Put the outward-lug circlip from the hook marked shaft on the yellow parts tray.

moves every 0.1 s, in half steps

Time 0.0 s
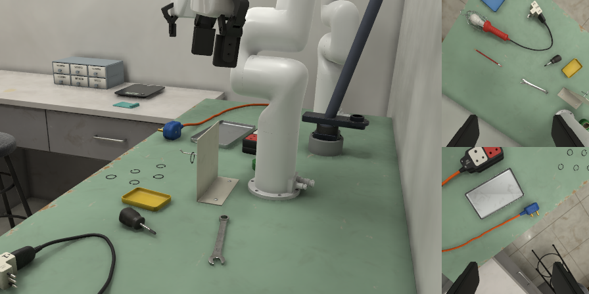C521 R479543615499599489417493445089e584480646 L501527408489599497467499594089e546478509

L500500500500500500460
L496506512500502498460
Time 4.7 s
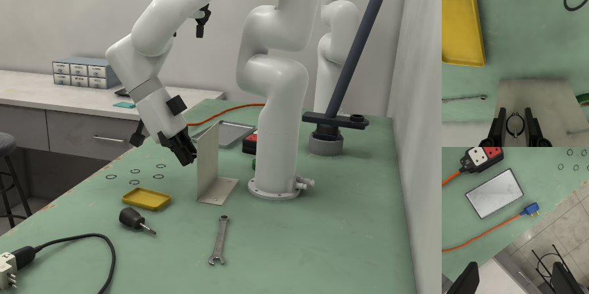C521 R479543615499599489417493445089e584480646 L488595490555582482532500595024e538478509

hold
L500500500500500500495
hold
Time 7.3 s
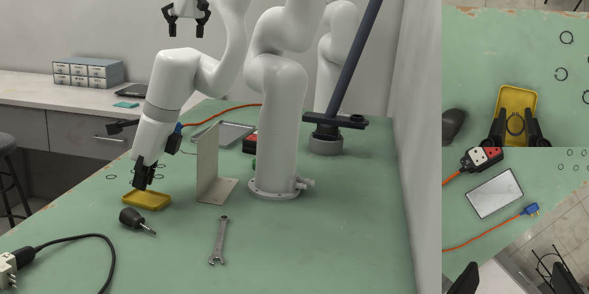C521 R479543615499599489417493445089e584480646 L464606479474596508527499596024e546478505

L506516494
hold
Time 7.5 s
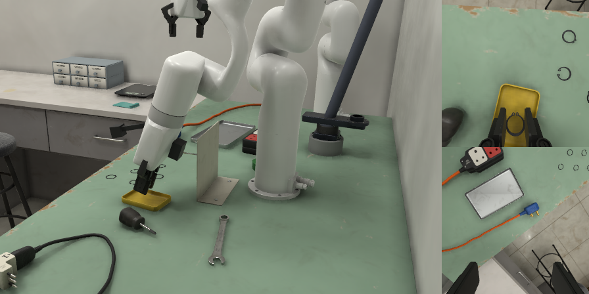C521 R479543615499599489417493445089e584480646 L465608478469595508525500597024e544477502

hold
hold
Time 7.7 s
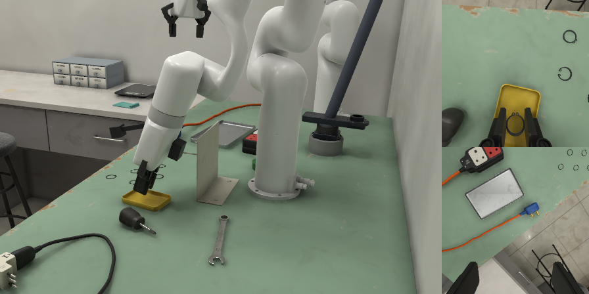C521 R479543615499599489417493445089e584480646 L465608478469595508525500597024e544477502

L498508500
L498518500
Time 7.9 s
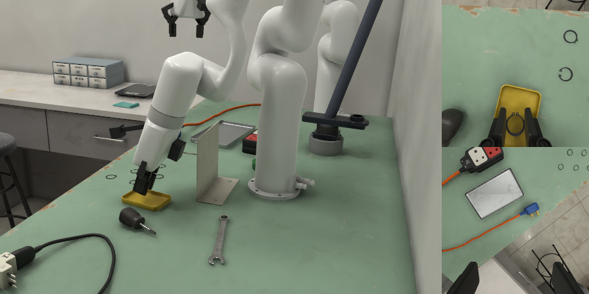C521 R479543615499599489417493445089e584480646 L464608478469595508525500597024e543477501

L500522500
L502520500
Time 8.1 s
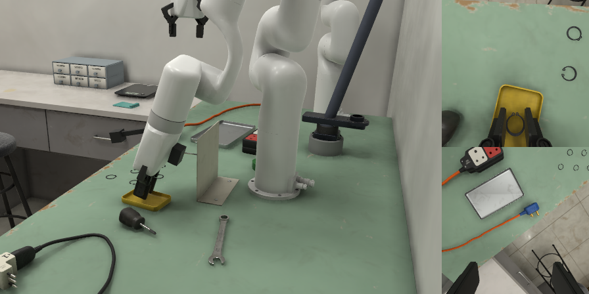C521 R479543615499599489417493445089e584480646 L465611478469595508525500597024e539477500

L500514500
L500512500
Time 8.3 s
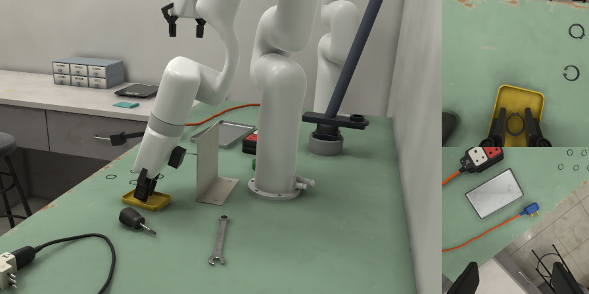C521 R479543615499599489417493445089e584480646 L465612478469595508525500597024e536477499

hold
hold
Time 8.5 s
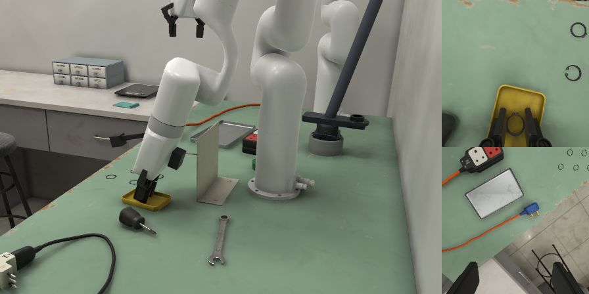C521 R479543615499599489417493445089e584480646 L465613478469595508525500597024e535477498

hold
L500500500
hold
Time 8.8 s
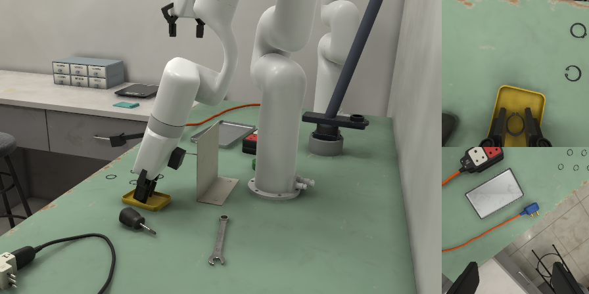C521 R479543615499599489417493445089e584480646 L464613478469595508525500597024e535477498

hold
L500500500500500500510
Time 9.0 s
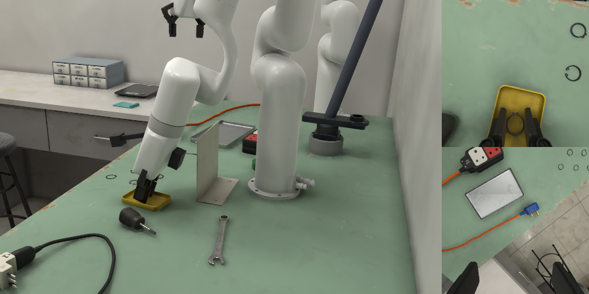C521 R479543615499599489417493445089e584480646 L465613478469595508525500597024e535477498

L500500500500500500505
hold
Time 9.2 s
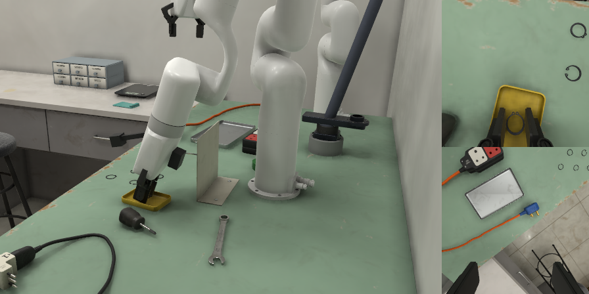C521 R479543615499599489417493445089e584480646 L465613478469595508525500597029e535477498

hold
L500492500
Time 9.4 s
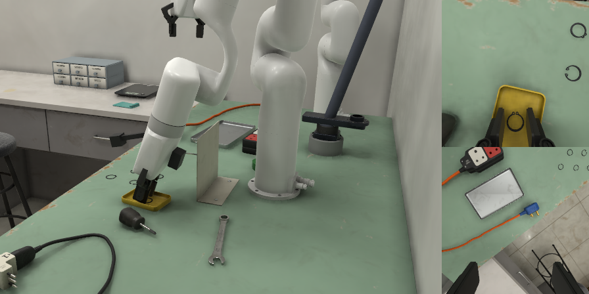C521 R479543615499599489417493445089e584480646 L465613478469595508525500597029e535477498

L500476500
L496452500
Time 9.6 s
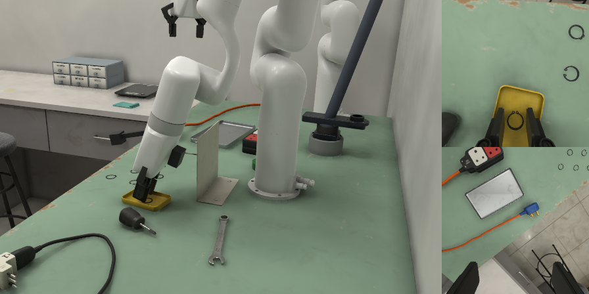C521 R479543615499599489417493445089e584480646 L464612478469595508525500597029e538477499

L492430502
L486416502500500500540e599520569
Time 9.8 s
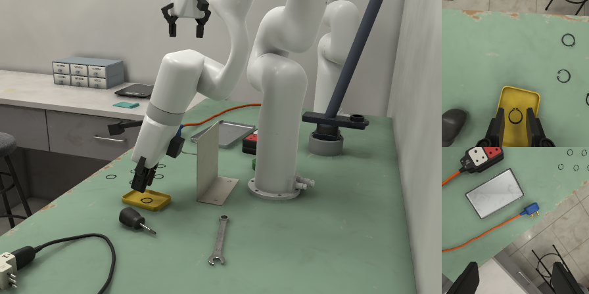C521 R479543615499599489417493445089e584480646 L463604479469595508525500597029e548478504

L484412504500502500540e583526571
L482420504502502500540e557524557
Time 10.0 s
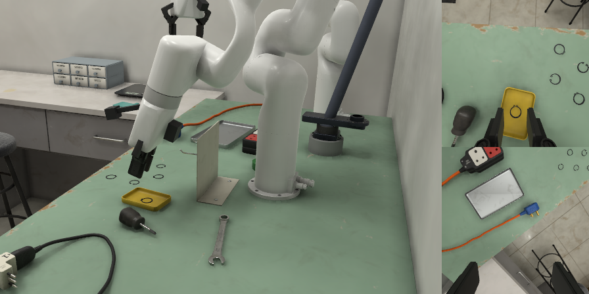C521 R479543615499599489417493445089e584480646 L462596479469595507525501597034e557480511

L480432504502500500540
L484452504502500498540
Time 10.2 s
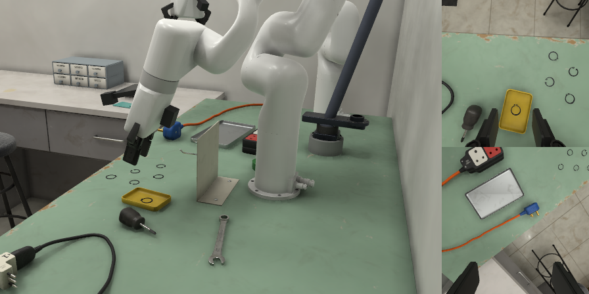C521 R479543615499599489417493445089e584480646 L460589479469595508525500597050e562483515

L486468504500500500539
L494484502
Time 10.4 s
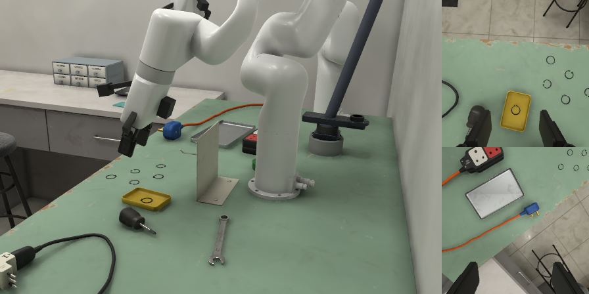C521 R479543615499599489417493445089e584480646 L459585480469595508525500597068e563483517

L496494502
hold
